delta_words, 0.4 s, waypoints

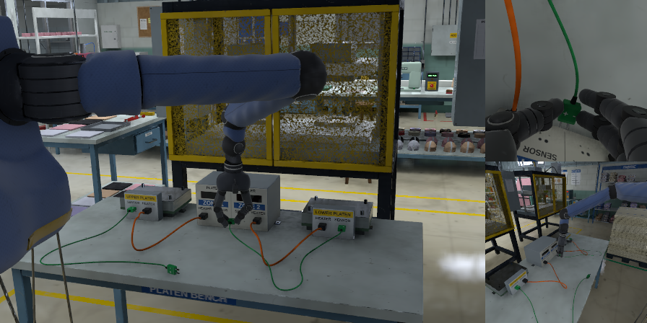R -48 627 1700, -4 99 12, -100 -3 -5, 17, tips 0 -14 177, 15 26 181, -15 24 179. Base. Camera 700, -1 24 97, 100 3 0

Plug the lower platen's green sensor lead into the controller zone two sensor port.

R right 13 down 8 away 22 cw 6 close 16t500515493i500500500m500476492 B500500500
